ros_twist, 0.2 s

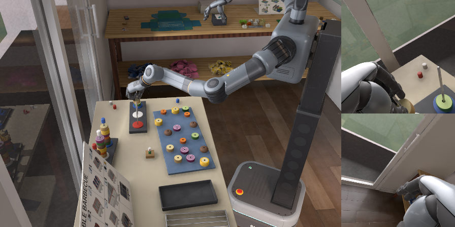R 539 -272 394, 0 0 -100, 100 0 0, 96, tips 17 -13 122, 29 106 123, 6 107 125, -18 107 121. L 732 339 143, 12 -20 -97, -89 -45 -1, 12, tips 17 -33 124, 25 -63 125, 6 -59 123, -13 -40 67. Base. Camera -118 1554 1121, 37 -71 -60, -89 -46 -1

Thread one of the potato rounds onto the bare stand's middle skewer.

right_twist: {linear: {x: 0.000, y: 0.000, z: 0.000}, angular: {x: 0.00, y: 0.00, z: 0.00}}
right_gripper: {position: 0.096}
right_thumb: {thumb_x: 0.000, thumb_y: 0.000, thumb_z: 0.000}
right_index: {index_x: 0.000, index_y: 0.000, index_z: 0.000}
right_middle: {middle_x: 0.000, middle_y: 0.000, middle_z: 0.000}
right_ring: {ring_x: 0.000, ring_y: 0.000, ring_z: 0.000}
left_twist: {linear: {x: -0.004, y: 0.002, z: -0.102}, angular: {x: -0.07, y: -0.05, z: 0.00}}
left_gripper: {position: 0.017}
left_thumb: {thumb_x: 0.000, thumb_y: 0.000, thumb_z: 0.000}
left_index: {index_x: 0.001, index_y: 0.008, index_z: -0.006}
left_middle: {middle_x: 0.000, middle_y: 0.000, middle_z: 0.000}
left_ring: {ring_x: 0.000, ring_y: 0.000, ring_z: 0.000}
cmd_vel: {linear: {x: 0.000, y: 0.000}, angular: {z: 0.00}}
